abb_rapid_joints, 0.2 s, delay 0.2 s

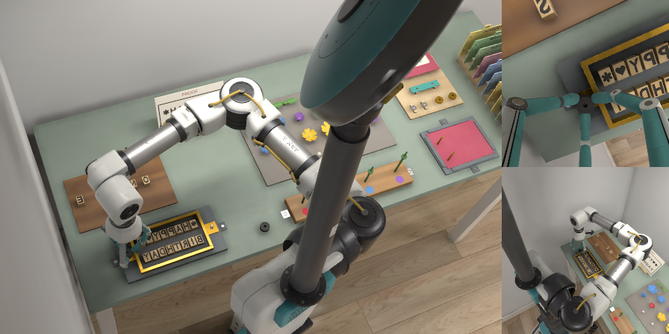R joints 97 2 -95 93 -89 85 70, 393 170 39, 0 0 -100, -93 -37 0, 20, tips 0 -16 199, 14 8 199, -15 8 199. Torso joints 288. Base. Camera -190 447 1572, 34 -39 -86, -61 -79 11
MoveAbsJ [96.8,1.9,-95.3,93.5,-88.8,84.7,69.5], vmax, fine, tool0;
g_MoveTo 19.9;
Set_thumb [0.0,-15.6,199.0];
Set_index [14.3,7.9,198.9];
Set_middle [-14.9,8.5,198.9];
Set_torso [287.6];
Set_base [0.0,0.0,0.0];

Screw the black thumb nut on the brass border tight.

MoveAbsJ [97.0,1.9,-95.5,93.6,-88.5,84.4,131.2], vmax, fine, tool0;
g_MoveTo 5.0;
Set_thumb [0.0,1.1,193.1];
Set_index [-6.7,0.1,190.9];
Set_middle [3.8,-4.6,191.0];
Set_base [-0.1,0.0,0.0];
